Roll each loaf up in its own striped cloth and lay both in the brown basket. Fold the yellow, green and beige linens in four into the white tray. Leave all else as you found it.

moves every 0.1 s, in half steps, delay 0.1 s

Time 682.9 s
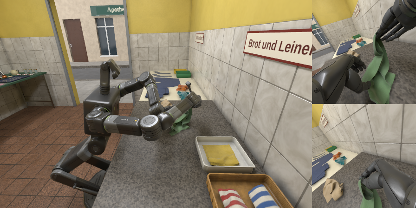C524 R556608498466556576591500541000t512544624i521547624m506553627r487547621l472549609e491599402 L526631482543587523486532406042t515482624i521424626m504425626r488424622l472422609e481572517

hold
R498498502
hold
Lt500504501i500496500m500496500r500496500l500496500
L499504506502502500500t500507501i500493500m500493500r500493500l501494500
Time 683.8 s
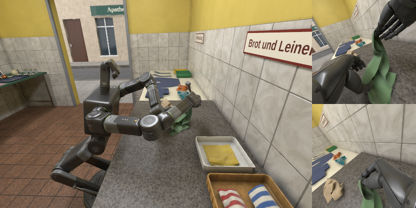C524 R556608498466556576591500541000t512544624i521547624m506553627r487547621l472549609e491599402 L527636484542587524483534407055t515488624i521418626m504418626r488417622l472415610e483576518

L499524508504506500500e509518507
L497526508e508520501
L497524506e508522499
L500518504
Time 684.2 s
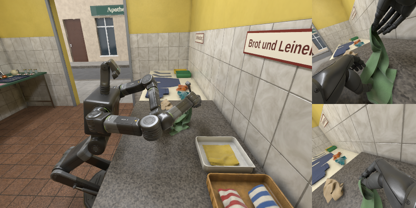C524 R556608498466556576591500541000t512544624i521547624m506553627r487547621l472549609e491599402 L527641485543587525481536409056t515488624i521418626m504418626r488417622l472415610e485579519

L498510502
L498504502
hold
hold
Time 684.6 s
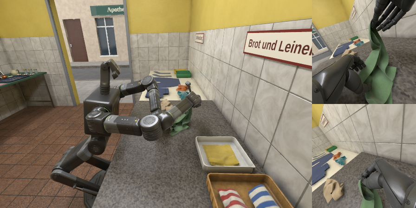C524 R556608498466556576591500541000t512544624i521547624m506553627r487547621l472549609e491599402 L527643485543587525481535409056t515488624i521418626m504418626r488417622l472415610e485581519

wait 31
Lt500495500i500503500m500504500r500503500l500502500
L498498504t500493500i500505500m500506500r500505500l500504500
L495498506r500505500
Lt500496500i500505500m500506500r500505500l500504500
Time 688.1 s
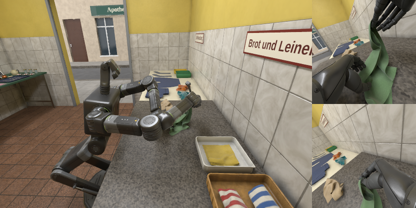C524 R556608498466556576591500541000t512544624i521547624m506553627r487547621l472549609e491599402 L527643485543587525481535409045t515483624i521422626m504423626r488422622l472419610e486581520

L497498506t500496500i500505500m500506500r500505500l500504500
L497500506i500505500m500506500r500505500
Lt500496500i500506500m500506500r500505500l500504500
L498500504t500496500i500506500m500506500r500505500l500504500
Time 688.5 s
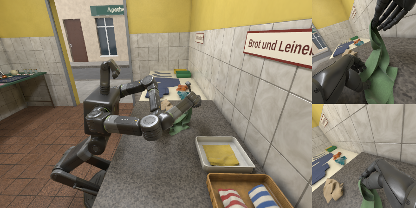C524 R556608498466556576591500541000t512544624i521547624m506553627r487547621l472549609e491599402 L527643486543587525481535409035t515479624i521428626m504430626r488428622l472423610e486581520

L498498504t500496500i500506500m500506500r500505500l500504500
L497498506t500496500i500506500m500506500r500505500l500504500
L495494506t500496500i500506500m500506500r500505500l501505500
L496490504t500495500i500506500m500506500r500505500l501505500
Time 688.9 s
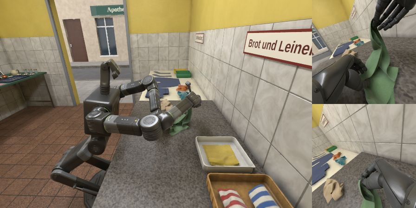C524 R556608498466556576591500541000t512544624i521547624m506553627r487547621l472549609e491599402 L527643487543587525481535409023t515474625i521435626m504437626r488434622l472428610e486580521

L498490504t500495500i500506500m500506500r500505500l500505500
L498490504t500495500i500506500m500506500r500505500l500505500
L495490506t500495500i500506500m500506499r500505500l500505500
L495488506t500495500i500506500m500507499r500505500l500506500
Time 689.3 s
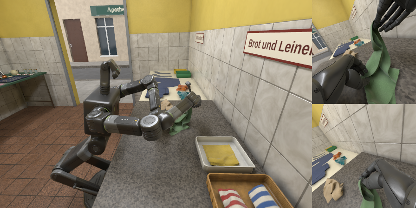C524 R556608498466556576591500541000t512544624i521547624m506553627r487547621l472549609e491599402 L526641487543587525481535409010t515468625i521443626m504445626r488440622l472435610e486579522

L498488504t500495500i500507500m500506500r500505500l500506500
L498488504t499495500i500507499m500505500r500505500l500506500
L497490506t499495500i500507498m500505500r500505500l500506500e498492500
L497490506t500494500r500505500l500506500e496490502
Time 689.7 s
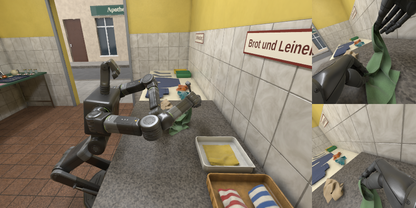C524 R556608498466556576591500541000t512544624i521547624m506553627r487547621l472549609e491599402 L526640488543587525481535409000t515464625i521450625m504451626r488446622l472442610e485578522

Lt500493499r500505500l500506500e498496498
Li499501500r500505500l500507499
Lt501483494i498508497m500505497
Lt503470487i498515494m501509495
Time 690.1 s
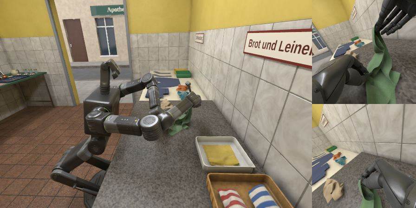C524 R556608498466556576591500541000t512544624i521547624m506553627r487547621l472549609e491599402 L526639488543587525481535409000t515462625i521450626m504452626r487452622l472450609e485577522

Lt505462480i498520490m501511493
hold
hold
Li496521490
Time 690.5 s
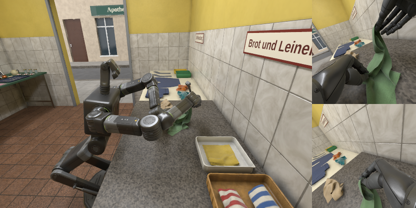C524 R556608498466556576591500541000t512544624i521547624m506553627r487547621l472549609e491599402 L526639488543587525481535409000t516457624i522449626m507452626r488453622l472451609e485577522

Lt504467482
R498494502 L497492506500502500500
R496488500498502498500 L497486510498504500500i496521490
R494480495494504497500 L496478514498506502500
R495476493492504495500 L494472515498508502500e500484532
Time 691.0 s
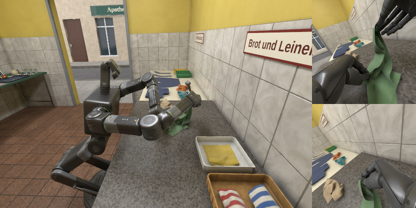C524 R556606497468558575592499539000t512544624i521547624m506553627r487547621l472549609e491597401 L526637489543587523478535409000t516458624i522450626m507452626r488453622l472451609e485575525

R493474493493504493500 L494468519496510502500e502484540
R495474491493504493500 L496468520496510502500e502486540
R495474489492506495500 L498468520498510502500e498482538
R493474489492506495500 L498470520500512502500
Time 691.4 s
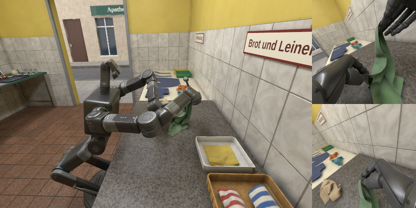C524 R555601495473563573593497536000t512544624i521547624m506553627r487547621l472549609e489591399 L525630493543588518471532410000t516458624i522449626m507451626r488453622l472451609e485571533

R493476489493504493500 L498470522500514502500e488470533
R493474489493504493500 L498468522500516500500e480458532
R493474489491504493500 L498470522500518502500e473450529
R493474487491504493500 L498470522502518502500e469448529
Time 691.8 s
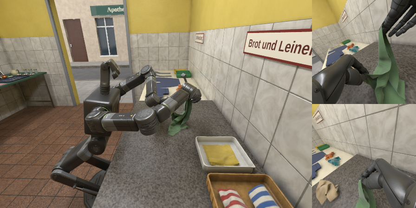C524 R555597492479568570594495533000t512544624i521547624m506553627r487547621l472549609e487586397 L525624497544589512460532414000t516457624i522450626m507451626r488453622l472451609e481562540

R493476487491504493500 L499470524502516502500e474460533
R493476487493504493500 L499472524500516502500e482474540
R493478487493504493500 L501472524500516504500
R492478485490504495500 L501472524502518502500
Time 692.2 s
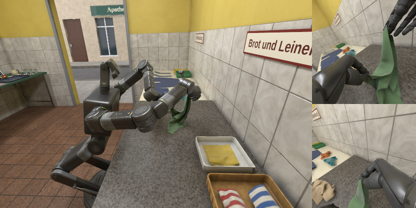C524 R554592489485573567595492531000t512544623i521547624m506553627r487547621l472549609e485582395 L526619501543590508449531420000t516457624i522450626m507451626r488453622l472451609e476556548

R492478485490504495500 L499472524502516502500
R491478487493504493500 L500474522500514502500
R493484489494504495500m499485492 L500480518500512502500
R495486491494502497500e490484497 L500486514500510500500
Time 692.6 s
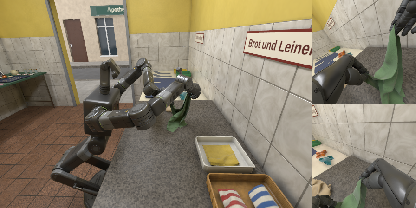C524 R553589485490577563595490528000t512544623i521547625m506553627r487547621l472549609e482578393 L526614505542591503440531426000t516457624i522450626m507451626r488453622l472451609e473553557

R496492496 L499490508
hold
R498498500500500498500
hold
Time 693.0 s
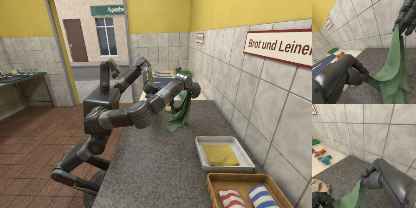C524 R553588484490578562595489528000t512544623i521547625m506553627r487547621l472549609e482577393 L526613506543590503439531427000t516457624i522450626m507451626r488453622l472451609e472553559

hold
hold
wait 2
R498494498498502500500 L502490504502506500500
R497490494496504498500 L505482509502510500500
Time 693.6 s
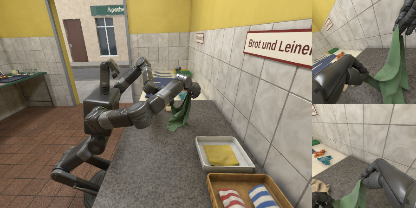C524 R553588484491578562595489528000t512544623i521547625m506553627r487547621l472549609e481576393 L526613506543590503439531427000t516457624i522450626m507451626r488453622l472451609e472553559

R495484489492504495500 L507474513502514502500
R494482485491504493500 L508468517502516502500
R496480485491504491500 L510464517502518500500
R496482485491504493500 L512466515502518500500
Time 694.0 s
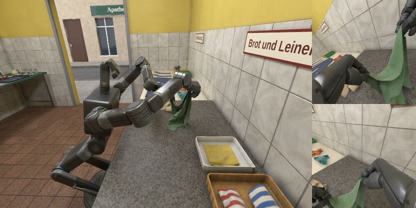C524 R553585481496581558596487526000t512544623i521547625m506553627r487547621l472549609e479573392 L528607509542591500431531435000t515457624i522450626m507451626r488453622l472451609e468552567

R496482485491504493500 L515466514502518500500
R496482485491504493500 L515466514502518500500e480498532
R498484486491504493500 L513466513502518500500
R495482487493504493500 L513466513502518500500
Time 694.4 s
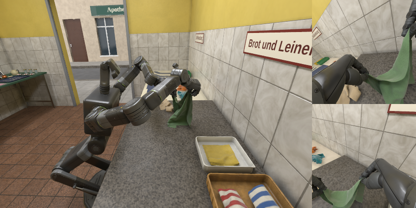C524 R553582478502585553596483524000t512544623i521547625m506553627r487547621l472549609e477571391 L532600511541591496423532445000t515457624i522450626m507451627r488453622l472451609e465552574

R495482487493504493500 L515466514502518500500
R495484487491504493500 L515466514502518500500
R497486488491504493500 L515466512502520500500
R497484488491504493500 L517466510502520500500
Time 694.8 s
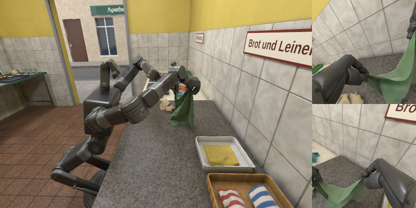C524 R553579475508588548595480522000t512544623i521547625m506553627r487547621l472549609e475568390 L535594514539592492416532456000t515457624i522450626m508450627r488453622l472451609e462553580

R497484490491506493500 L517466510502518502500
R497484490491506493500 L515468510504518500500
R495484491491504493500 L515468508504520498500
R495486489489504493500 L517468508504522498500e492506515
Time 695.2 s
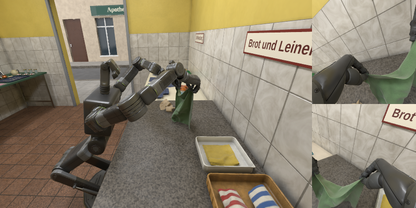C524 R553576472514590541595476520000t512544623i521547625m506553628r487547621l472549609e473565390 L539587516537592489410532469000t515457624i522450626m508450627r488453622l472451609e461555584

R497486492489504491500e490482503 L519468508504522500500e494506513
R497486492489504491500 L517466508504522498500e499508512
R497484492489504493500 L517466508504524498500e501510512
R497486492489504493500 L519468508504524498500
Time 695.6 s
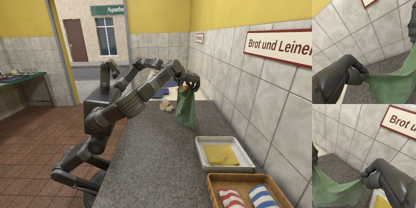C524 R553574469521592534594472519000t512544623i521547625m506554628r487547621l472549609e471562391 L543580517535592486407533485000t514457624i522451625m508450627r488453622l472451609e460557587

R497488494491506493500 L521468506504522498500
R497488494491506493500 L521468506504522498500
R497488494491504493500 L518472504504520498500
R496488496491504493500 L516474504502518498500
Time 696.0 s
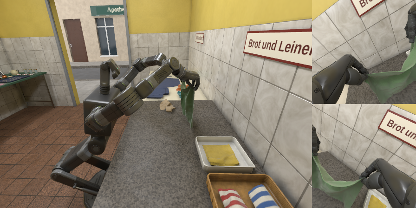C524 R553572468527593526593468518000t512544623i521547625m506554628r487547621l472549609e470559392 L548574519533593483406534502000t514457624i522451625m508450627r488453622l472451609e461559588

R496492496492502495500 L512478501502514498500
R496494498494502497500 L508484501502510498500
L504492500
L500496500500502500500
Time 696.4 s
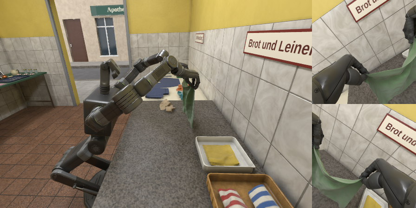C524 R553570467530593521592466518000t512545623i521547625m506554628r487547621l472549609e469558392 L551570519532593482407534511000t514457624i522451625m508450627r488453622l472451609e462560587

hold
hold
hold
hold
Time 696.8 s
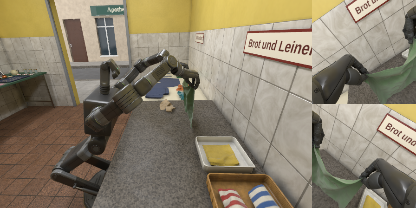C524 R553570467530593521592466518000t512545623i521547625m506554628r487547621l472549609e469558392 L551570519532593481407534511000t514457624i522451625m508449627r488453622l472451609e463560587

R498498498
R498498496 L496498498
hold
hold
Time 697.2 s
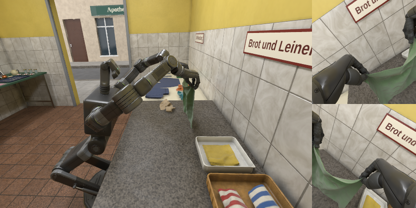C524 R553570466530593521593466518000t512545623i521547625m506554628r487547621l472549609e469558392 L551571519532593481407534511000t514457624i522451625m508449627r488453622l472451609e463560587

hold
hold
hold
hold
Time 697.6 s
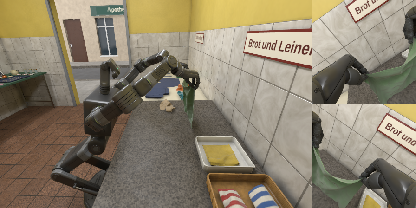C524 R553570466530593521593466518000t512545623i521547625m506554628r487547621l472549609e469558392 L551571519532593481407534511000t514457624i522451625m508449627r488453622l472451609e463560587

hold
hold
hold
hold
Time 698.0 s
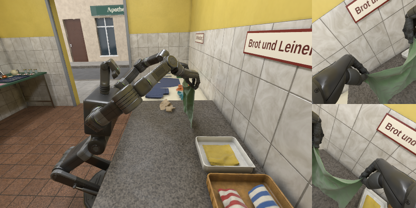C524 R553570466530593521593466518000t512545623i521547625m506554628r487547621l472549609e469558392 L551571519532593481407534511000t514457624i522451625m508449627r488453622l472451609e463560587

hold
hold
hold
hold
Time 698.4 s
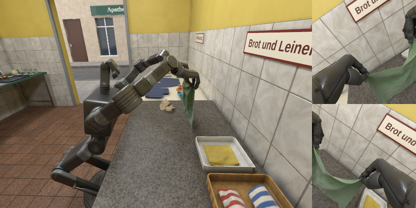C524 R553570466530593521593466518000t512545623i521547625m506554628r487547621l472549609e469558392 L551571519532593481407534511000t514457624i522451625m508449627r488453622l472451609e463560587

hold
hold
hold
R504494496500498498500 L504496502500506500500
R513490491500498496500 L514496504500512498500
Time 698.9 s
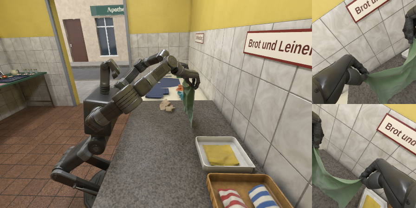C524 R553570466530593521592466518000t512545623i521547625m506554628r487547621l472549609e469558392 L551570519532593481407534512000t514457624i522451625m508449627r488453622l472451609e463560587

R522490486500496496500 L522498504498518496500
R524492486501494494500 L526500505497522494500
R524492486501494494500 L525500507497522494500
R521494488501496494500 L521500506499522494500
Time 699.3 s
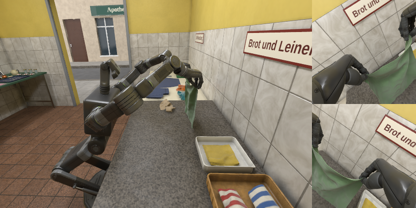C524 R558569464532592523591463521000t512545623i521547625m506554628r487547621l472549609e471561392 L556571520531592476410537524000t514457624i522451625m508449627r488453622l472451609e466565588

R517498494501496494500 L518502504499520494500
R514504498501498494500 L516506502499516494500e512518499
R514516500501498494500 L514518500498508496500e508514501
R512528501 L510530499498502498500e506514505
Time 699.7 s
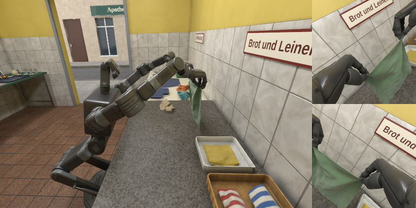C524 R562569463535590524588459523000t512545623i521547625m506554628r487547621l472549609e472563391 L560572520532590471415541535000t513457624i522451625m508449627r488453622l472451609e468569589

R504530500502500498500 L504534500
R496526500 L496530500
R486522498500500500500 L488524499
R480520500 L480518500
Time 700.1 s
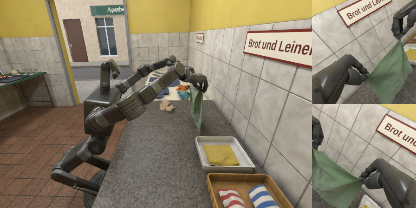C524 R564576463536590525588458523000t511545623i521547625m506554628r487547621l472549609e472565389 L561579520532590471416541535000t513457624i522451625m508449627r488453622l472451609e468572591

R474520499 L474518499
R470518499e486500482 L470518499
R464518498500500502500 L464516498
R462516500 L460516500
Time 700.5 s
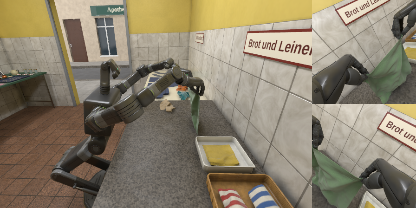C524 R558581463536590525588459523000t512545623i521547625m506554628r487547621l472549609e469566385 L556584520532590471416541535000t513457624i522451625m508449627r488453622l472451609e465573595

R460518500 L460516500500500502500
R460518498 L462516500
R462518498 L462516498502502502500
R464520498 L462518498e482500516
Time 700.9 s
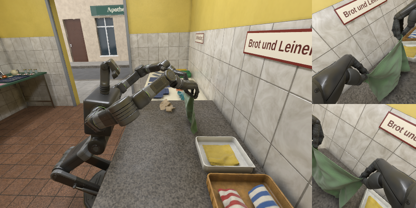C524 R550585462536590525588459523000t512545623i521547625m506554628r487547621l472549609e466567380 L548587520531590471415541534000t513457624i522451625m508449627r488453622l472451609e461574600

R466520500498498502500 L466518498
R468520498 L468518498
R470520499500500502500 L472520499
R472522499 L472520499500500502500
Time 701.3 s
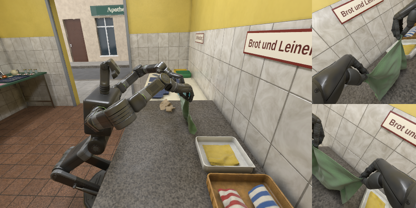C524 R543590462535591524588460524000t512545623i521547625m506554628r487547621l472549609e464568377 L541592519531591471415540535000t513457624i522451625m508449627r488453622l472451609e458575603

R472522499500500502500 L472520499
R472522499 L472520499
R472522499 L472520499502502502500
R472522501e491504491 L472522499
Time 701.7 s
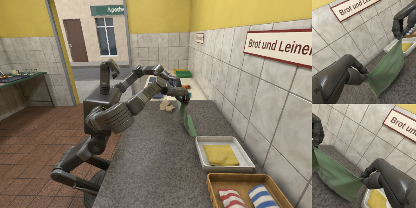C524 R538595462534591524589461523000t512545623i521547625m506554628r487547621l472549609e462570374 L536597519530591471415539535000t513457624i522451625m508449627r488453622l472451609e455577606

R472522499500500502500e491502493 L472522499
R474522499e491504491 L472522499
R474524499498498502500 L472520499
R472524499 L474522499500500502500e487502511
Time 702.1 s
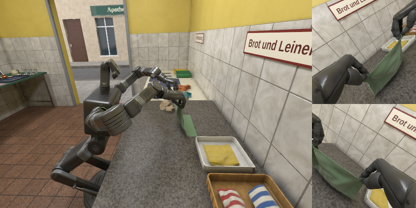C524 R532600462533591524589461523000t512545623i521547625m506554628r487547621l472549609e460571372 L530602519529591471415538536000t513457624i522451625m508449627r488453622l472451609e453579608

R474524499500500502500 L474522499
R474526499 L474522499
R476524499 L476524499502500502500
R480520500 L480520500
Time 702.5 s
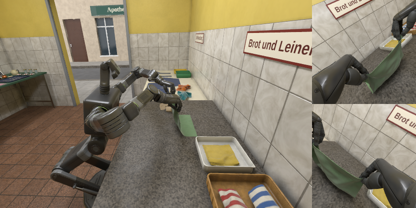C524 R527606461532592524590462524000t512545623i521547625m506554628r487547621l472549609e459573370 L525607519529592472414538536000t513457624i522451625m508449627r488453622l472451609e451580610

R484514498 L484514498
R486510498498500502500 L488508499
L492504499
R496500502
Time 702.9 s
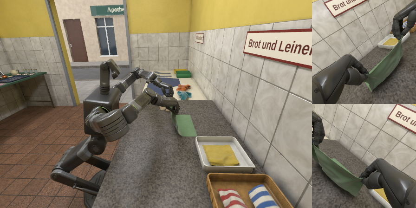C524 R524609461531592523590463524000t512545623i521547625m506554628r487547621l472549609e459574369 L522610519528592472414537536000t513457624i522451625m508449627r488453622l472451609e450582611

hold
hold
hold
hold
